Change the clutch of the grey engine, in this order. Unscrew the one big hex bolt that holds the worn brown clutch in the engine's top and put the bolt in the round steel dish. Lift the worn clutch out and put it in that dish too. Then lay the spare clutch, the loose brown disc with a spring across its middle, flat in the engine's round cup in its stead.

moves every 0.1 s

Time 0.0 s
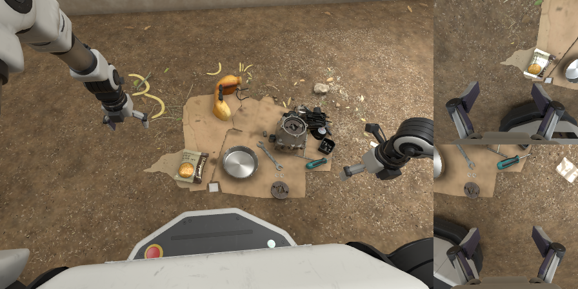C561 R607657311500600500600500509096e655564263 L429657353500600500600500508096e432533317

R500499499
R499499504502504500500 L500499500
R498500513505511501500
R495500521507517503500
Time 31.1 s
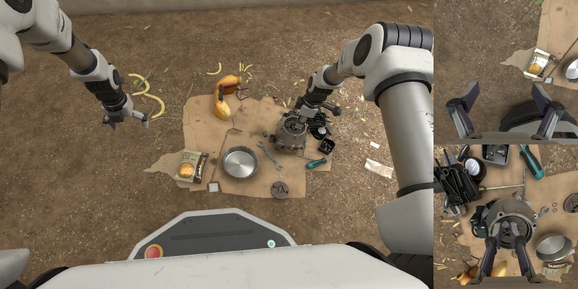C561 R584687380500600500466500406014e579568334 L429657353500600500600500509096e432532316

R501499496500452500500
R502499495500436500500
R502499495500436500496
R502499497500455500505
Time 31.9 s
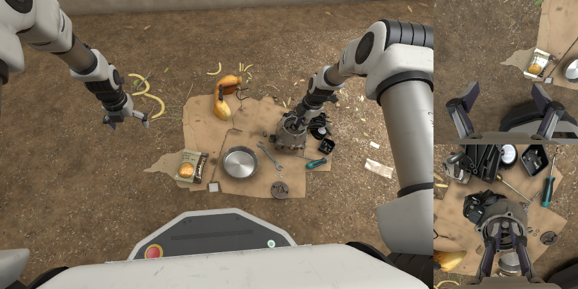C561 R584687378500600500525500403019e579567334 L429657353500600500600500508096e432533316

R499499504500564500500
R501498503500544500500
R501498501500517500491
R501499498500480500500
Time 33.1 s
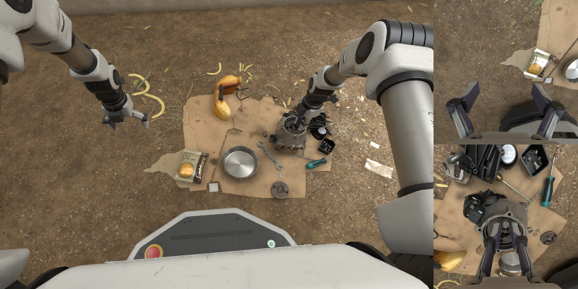C561 R584687378500600500525500403019e579567334 L429657353500600500600500508096e432533316

R499499504500564500500
R500499503500543500500
R500499501500516500491
R501498498500480500500
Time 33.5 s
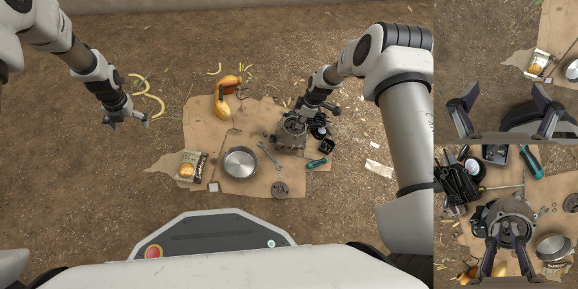C561 R584687380500600499466499406015e579568334 L429657353500600500600500508096e432533316

R501498496500452500500
R501498495501437500500
R502499496501436500496
R502499497500456500505
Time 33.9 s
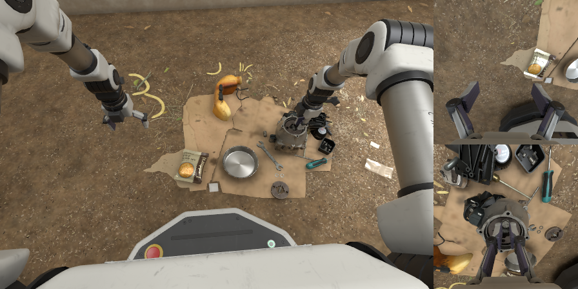C561 R584687378499600500533500406014e579567334 L429657353500600500600500508096e432533316

hold
hold
R501499500500499499500
hold
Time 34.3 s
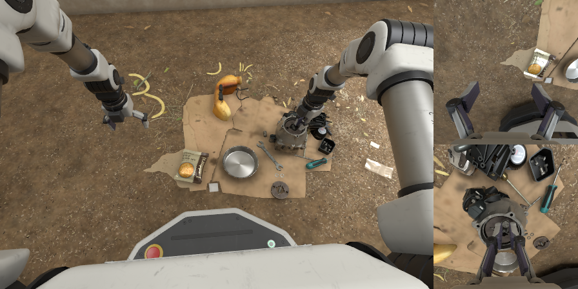C561 R584687378499600500550500413014e579567334 L429657353500600500600500508096e432533316

hold
hold
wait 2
R500499501500524500510
R499499503500549500505
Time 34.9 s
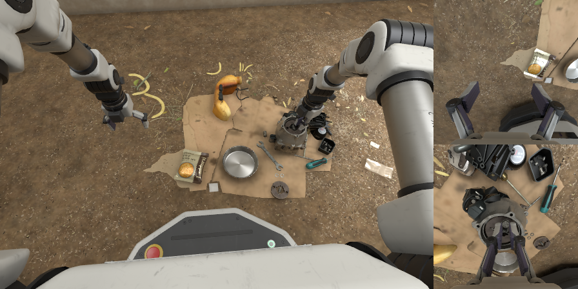C561 R584687378500600500544500410016e579567334 L429657353500600500600500508096e432533316

R499499504500566499500
R499499504500563499500
R500499503500543499500
R500499501501516500491
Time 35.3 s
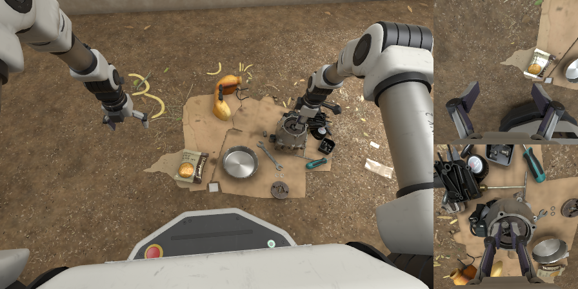C561 R584687379500600499468499405019e579568334 L429657353500600500600500509096e432533316

R500498498501480500500
R500498496500453500500
R501498495500436500500
R501498495500436500495
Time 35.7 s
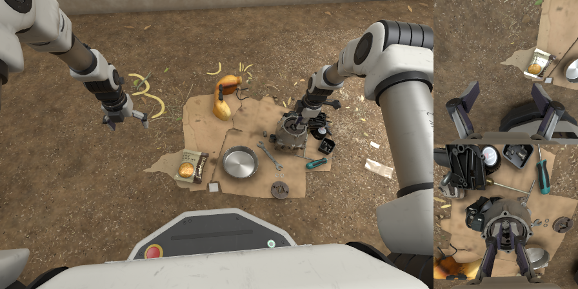C561 R584687378500600500514500401014e579567334 L429657353500600500600500509096e432533316

R501498497500456500500
R501498499499484500510
R499498501499520500504
R498499502500548500500
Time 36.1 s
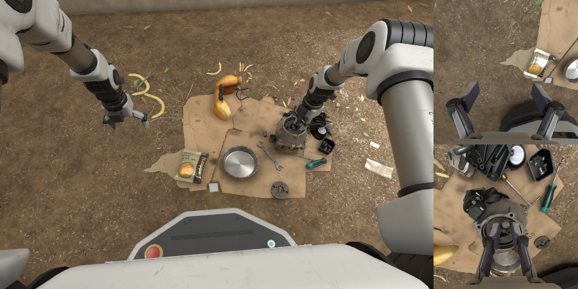C561 R584686378500600500543500410022e579567334 L429657353500600500600500508096e432532316

R498500503500565500500
R500499504500564500500
R500499503500544500500
R500499501500516499492
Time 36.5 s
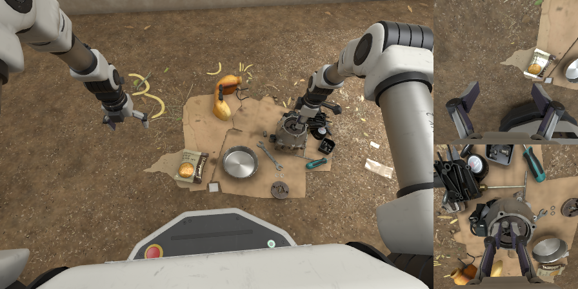C561 R584687379499600499468499405018e579568334 L429657353500600500600500508096e432533316

R500499498500480499500
R501499496500452500500
R501499495500436501500
R502499495500436500494
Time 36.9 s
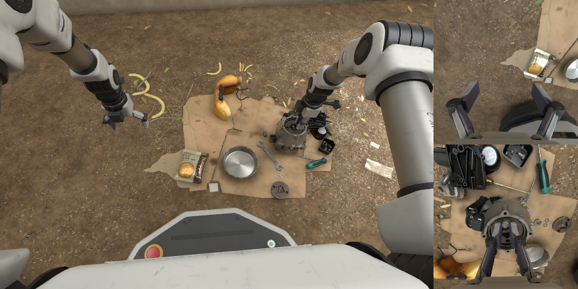C561 R584687378500600500513500401015e579567334 L429657353500600500600500509096e432533316

R502499497500456500504
R501499499500483500510
R500499501500520500504
R498499502500547499500
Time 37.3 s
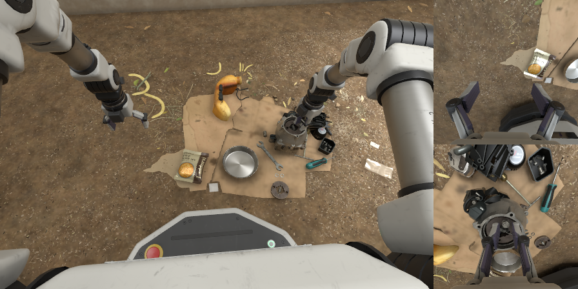C561 R584686378500600500542500409025e579567334 L429657353500600500600500508096e432533316

R498500503500564499500
R499499504500563500500
R500499503500544500500
R500499501500516500491
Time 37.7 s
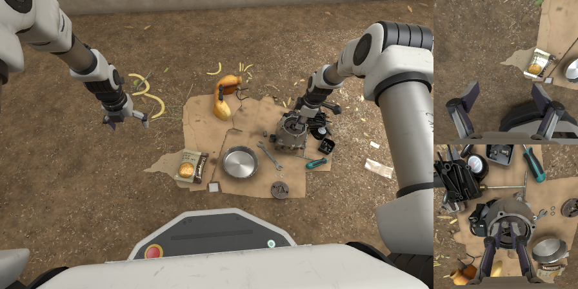C561 R584687379500600499469499405019e579568334 L429657353500600500600500509096e432533316

R500498498501480500500
R501498496501452500500
R501498495500436500500
R502498496500437500494
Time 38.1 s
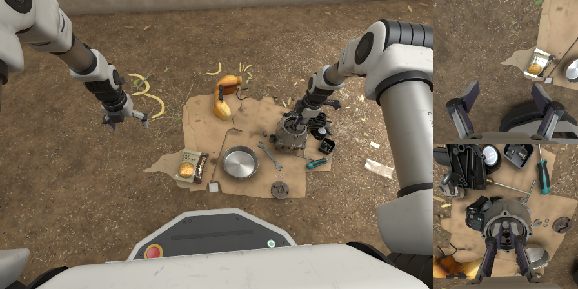C561 R584687378500600500514500401015e579567334 L429657353500600500600500509096e432533316

R502498497500457500504
R501499499500484500510
R500499501500519499504
R498499502499547499500
